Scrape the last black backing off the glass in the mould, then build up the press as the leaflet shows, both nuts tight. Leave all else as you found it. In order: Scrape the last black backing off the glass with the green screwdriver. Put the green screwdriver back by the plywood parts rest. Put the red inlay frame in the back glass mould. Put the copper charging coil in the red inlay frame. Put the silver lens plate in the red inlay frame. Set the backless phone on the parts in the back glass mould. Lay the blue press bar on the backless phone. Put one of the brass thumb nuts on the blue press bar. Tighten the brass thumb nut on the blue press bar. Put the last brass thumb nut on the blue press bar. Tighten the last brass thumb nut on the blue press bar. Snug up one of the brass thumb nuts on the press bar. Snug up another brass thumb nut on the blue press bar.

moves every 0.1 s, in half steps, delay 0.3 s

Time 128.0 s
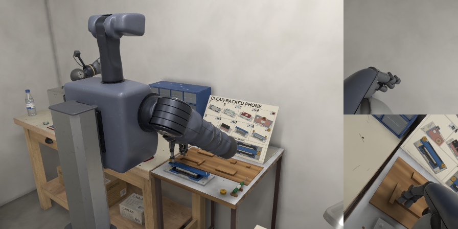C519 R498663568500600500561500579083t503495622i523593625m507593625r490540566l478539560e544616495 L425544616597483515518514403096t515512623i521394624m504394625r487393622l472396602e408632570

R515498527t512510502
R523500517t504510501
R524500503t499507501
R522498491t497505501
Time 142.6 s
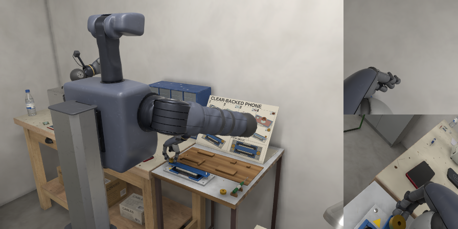C519 R492663560500600500411500546019t516530624i524563625m507564625r490540560l479540554e561594491 L425544616597483515518514402096t515512623i521394624m504394625r487393622l472396602e408632570

R500500500500536500500
R500500500500536500500r499501499l500501499e506496494
R500498500500524500500
R500498502500510500500
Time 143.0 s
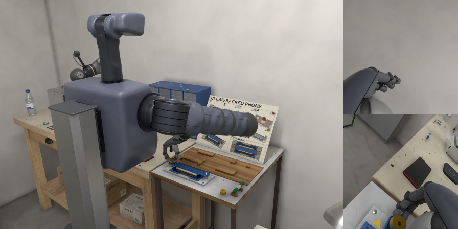C519 R491663560500600500419500559019t514529624i523562625m507564625r491541557l479540552e562594490 L425544616597483515518514403096t515512623i521394624m504394625r487393622l472396602e407632570

Rr500502499l500501499
hold
hold
R500500500500512500500
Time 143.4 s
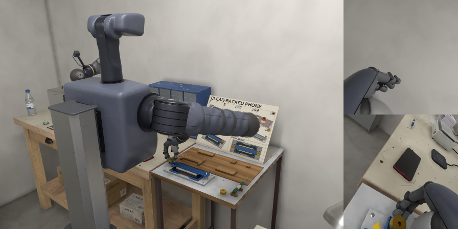C519 R491663560500600500428500570019t514529624i523562625m507564625r490542556l478541551e563593489 L424544616597483515518514403096t515512623i521394624m504394625r487393622l472396602e407632570

R500500500500528500500
R500500500500538500500
R500500500500538500500
R500500500500526500500
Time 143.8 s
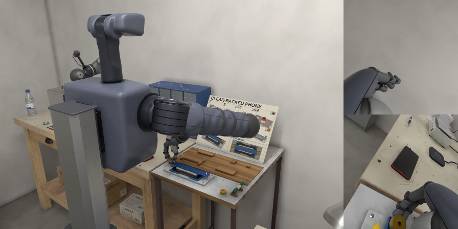C519 R491663560500600500436500577019t514529624i523562625m507564625r490543556l478541551e563595488 L424544616597483515518514403096t515512623i521394624m504394625r487393622l472396602e407632570

Rt507537483
hold
hold
R500500500500516500500
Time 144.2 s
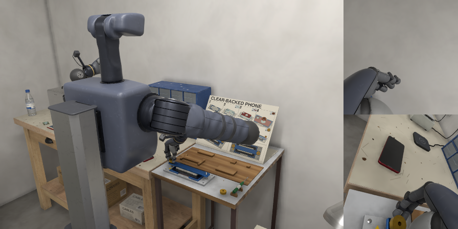C519 R491663560500600500452500587019t514529624i523562625m507564625r490543556l478541551e562600486 L424544616597483515518514403096t515512623i521394624m504394625r487393622l472396602e407632570

R500500500500532500500
R500500500500536500500
R500500500500534500500
R500500500500522500500
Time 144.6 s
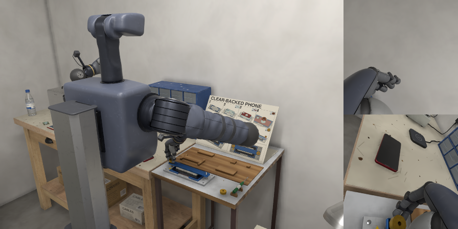C519 R491663560500600500462500593019t515529624i523563625m507564625r490543556l478541551e561603485 L424544616597483515518514403096t515512623i521394624m504394625r487393622l472396602e407632570

hold
hold
R500500500500516500500
R500500500500532500500e484518507
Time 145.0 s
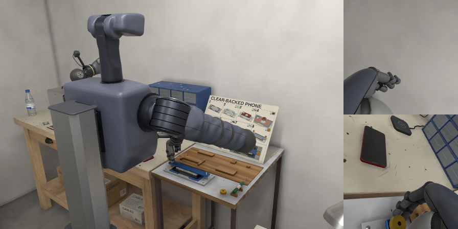C519 R491663561500600500478500598019t515529624i523563625m507564625r490543556l478541551e559607485 L424544616597483515518514402096t515512623i521394624m504394625r487393622l472396602e407632570

R500500500500538500500
R500500500500534500500
R500500500500522500500
hold
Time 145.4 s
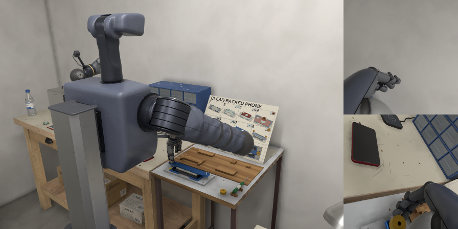C519 R491663561500600500497500600019t515529624i523563625m507564625r490543556l478541551e556611485 L424544616597483515518514403096t515512623i521394624m504394625r487393622l472396602e407632570

hold
R502500500500516498500t509537483m498480490
R502500500500532498500
R502500500500538500500
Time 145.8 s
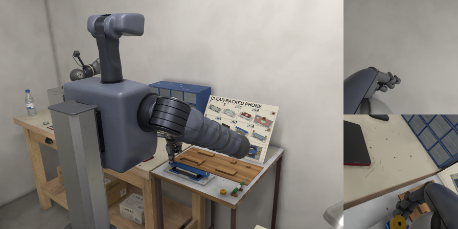C519 R491663561500600501507499600019t513530624i523562625m507564625r490543556l478541551e554613486 L424544616597483515518514403096t515512623i521394624m504394625r487393622l472396602e407632570

R502500500500536500500e477516515
R502498500500522500500
Rt511537483
hold
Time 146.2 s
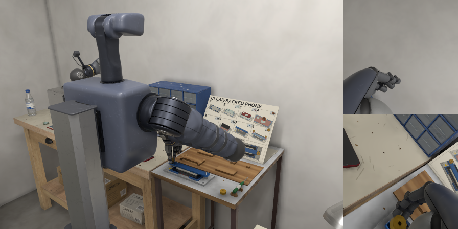C519 R491663561500600501531499595018t512530624i524562625m506564625r490543556l478541551e549617488 L424544616597483515518513403096t515512623i521394624m504394625r487393622l472396602e407632570

hold
R502500498500512500500
R502500498500522500500
hold
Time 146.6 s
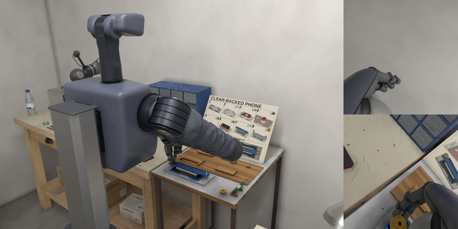C519 R491663561500600501534499594018t513530624i524562625m506564625r490543556l478541551e549617489 L424544616597483515518514402096t515512623i521394624m504394625r487393622l472396602e407632570

R502500498498506500500
hold
Rt512537482
R500500498500500500500
